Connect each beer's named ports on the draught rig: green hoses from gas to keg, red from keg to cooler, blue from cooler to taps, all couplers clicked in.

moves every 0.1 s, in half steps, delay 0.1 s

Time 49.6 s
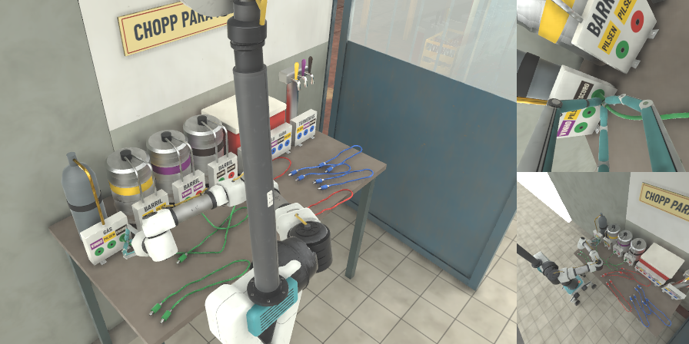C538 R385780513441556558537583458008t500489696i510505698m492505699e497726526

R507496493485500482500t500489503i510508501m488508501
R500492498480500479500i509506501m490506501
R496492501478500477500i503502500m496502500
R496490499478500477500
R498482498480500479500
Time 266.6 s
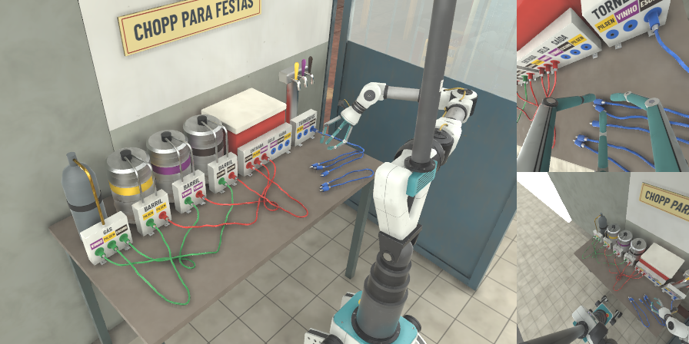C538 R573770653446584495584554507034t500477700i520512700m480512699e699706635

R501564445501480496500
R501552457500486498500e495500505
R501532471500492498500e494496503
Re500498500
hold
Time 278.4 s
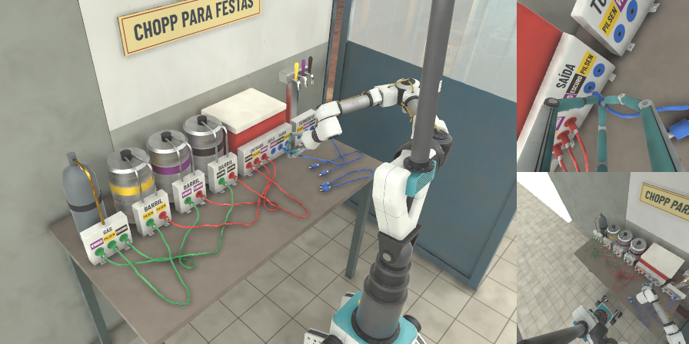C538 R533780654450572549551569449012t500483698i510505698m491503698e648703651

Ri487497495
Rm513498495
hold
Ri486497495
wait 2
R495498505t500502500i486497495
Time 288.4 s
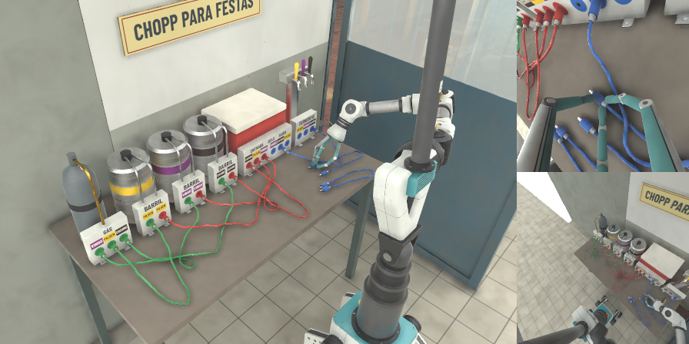C538 R563791644452583472572556542016t500478699i511505699m491504699e683711643

R534440462501510496500t500507499
R557436440501514496500t500506498i489495496m510495496
R576446420501518496500t500507498i488494496m512494495
R583448415501522496500t500507498i486494495m513493495
R585448416501526496500
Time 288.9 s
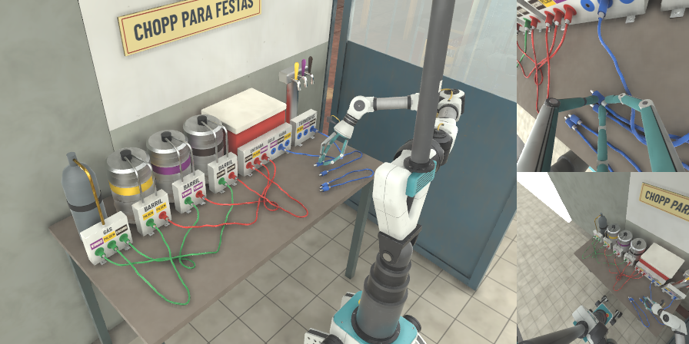C538 R571781637452584476576554538012t500484698i511505699m491504699e693708639

R579442428501532496500
R556436470500542498500
R527428518500552498500
R499424563500558500500
R479426591498562500500m513495495
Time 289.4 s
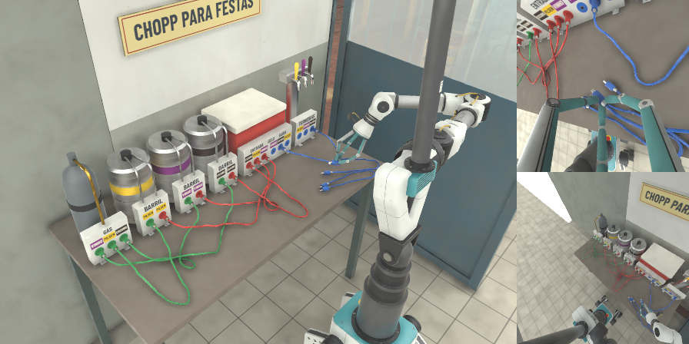C538 R584769628449585490583552518011t500485698i511504699m492503699e710706627

R470438607500564502500
R465458614501566504500
R465488614503566508500
R466518611504566510500
R469540605506564511500e470498524
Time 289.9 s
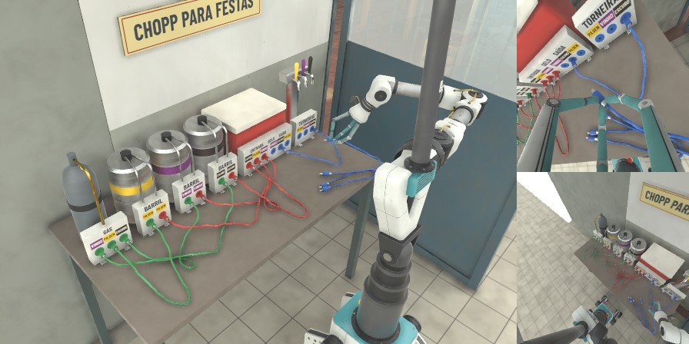C538 R579759650448584513582554480011t500485698i511504699m492503699e705705631

R470552598506560511500e466496526
R472554586508552511500
R471552576508542511500
R470548564508532511500
R469546556508522511500
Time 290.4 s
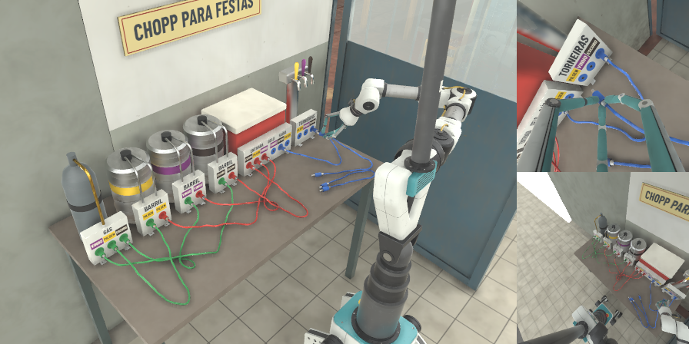C538 R573768672452580536564560452011t500485698i511504699m492503699e697704636

R466546550510516510500
R468544548510512508500
R468538540510508508500
R475530533507506507500
R485520517
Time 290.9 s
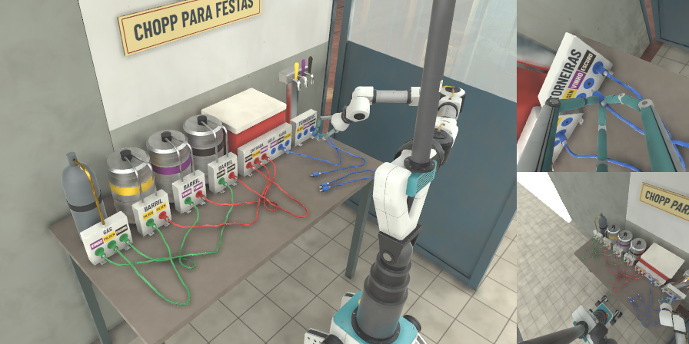C538 R567777684451574546553567449011t500485698i511504699m492503699e689706641

Ri486494495
R498502498502500502500
hold
Rm514495495
R500496498
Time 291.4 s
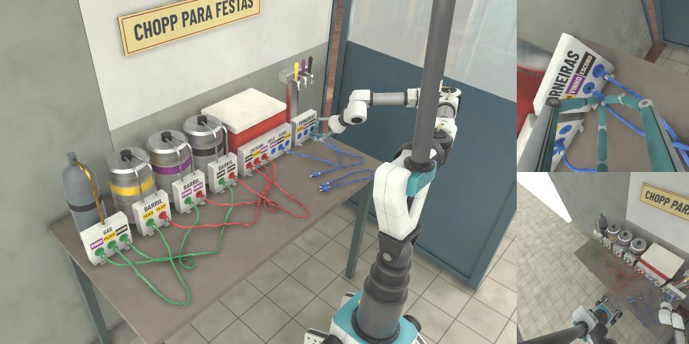C538 R565780687450572549551569450011t500485698i511504699m492503699e687707641

hold
hold
hold
hold
R492498501
R487498504
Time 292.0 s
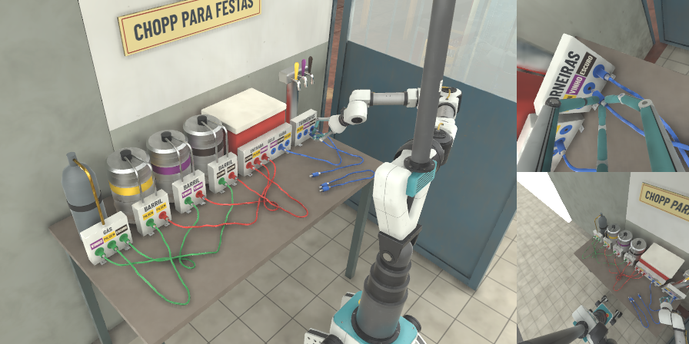C538 R565780687450572549551570450011t500485698i511504699m492503699e687707641

R483500505i486495495
R487502504
R489502504
R490502504
R490500504e489496504
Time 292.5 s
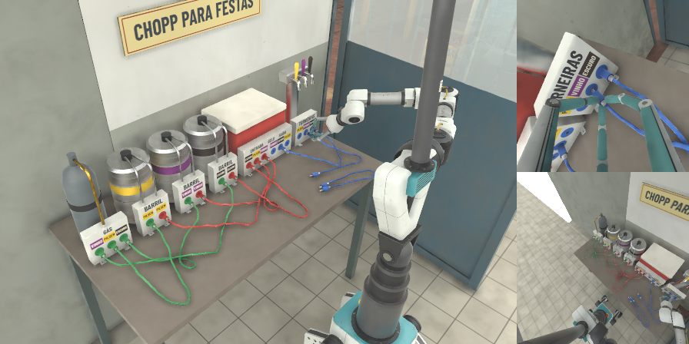C538 R562780689450572549551570450011t500485698i511504699m492503699e685707643

R491498506
R493496507504496497500
R494496511507492493500
R493496509507492493500
Rt500503499i487492495
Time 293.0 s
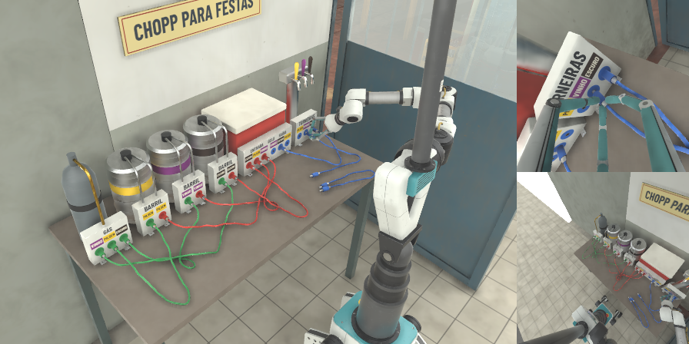C538 R561780690451572549554569452011t500487697i511506699m492505699e683707643

hold
hold
Rt500502500i486493495
hold
R496498503505498505500t500506498i480490492m519490491
R495500505512498512500t500507497i479489491m520489490
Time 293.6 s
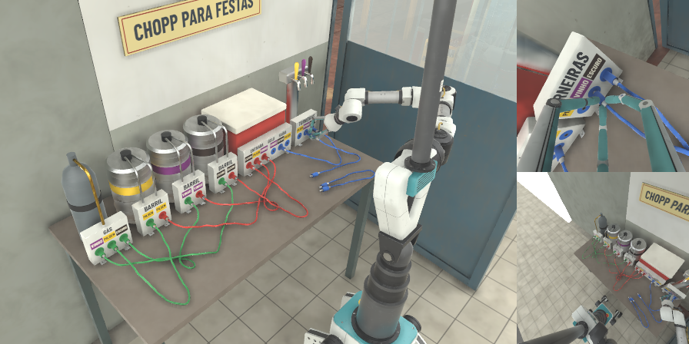C538 R561780691451572549556569454011t500487698i511506699m492505699e682706644

R493500507517500517500i480489492
R492498510522500521500t500505499m519490492
R488496512520500521500m519490492
R484494515520500519500
R481490518515500516500t500505498m518488492
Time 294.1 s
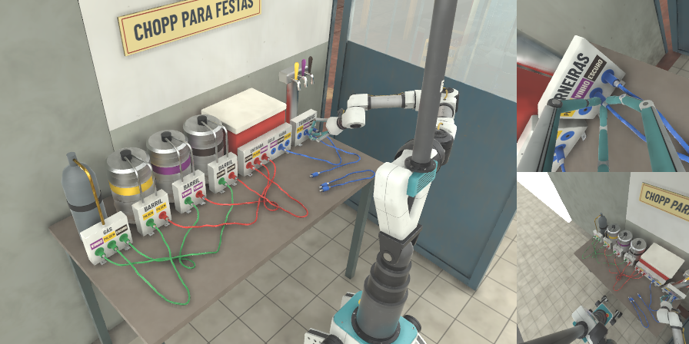C538 R560780692444562555549578461009t500490696i511507699m492506699e685709642

R477488520i481487492
R479488520
hold
hold
hold
